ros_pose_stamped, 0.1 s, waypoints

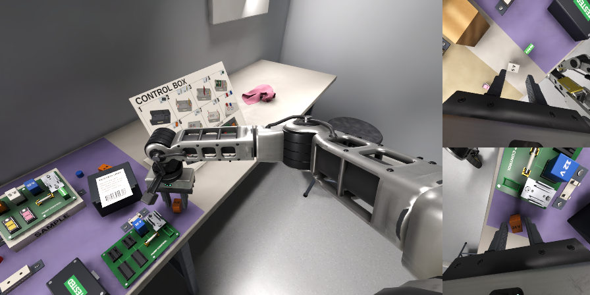R 475 -55 859, 0 0 -100, 47 89 0, 37. L 271 371 905, 18 -11 -98, -52 -85 0, 43. Base. Head -24 40. Camera 118 -34 1343, 70 -31 -64, -40 -92 0
right_pose: {position: {x: 0.4754, y: -0.0547, z: 0.8586}, orientation: {x: -0.240, y: -0.971, z: 0.001, w: 0.001}}
right_gripper: {position: 0.0366}
left_pose: {position: {x: 0.2709, y: 0.3711, z: 0.9055}, orientation: {x: 0.957, y: -0.271, z: 0.101, w: 0.030}}
left_gripper: {position: 0.0427}
base: {forward: 0.0000, left: 0.0000, turn_left: 0.000}
head: {pan: -0.414, tilt: 0.699}

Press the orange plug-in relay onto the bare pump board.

right_pose: {position: {x: 0.4754, y: -0.0547, z: 0.8586}, orientation: {x: -0.234, y: -0.972, z: -0.002, w: -0.001}}
right_gripper: {position: 0.0000}
left_pose: {position: {x: 0.2709, y: 0.3711, z: 0.9064}, orientation: {x: 0.957, y: -0.271, z: 0.101, w: 0.030}}
base: {forward: -0.0003, left: 0.0001, turn_left: 0.000}
head: {pan: -0.399, tilt: 0.699}
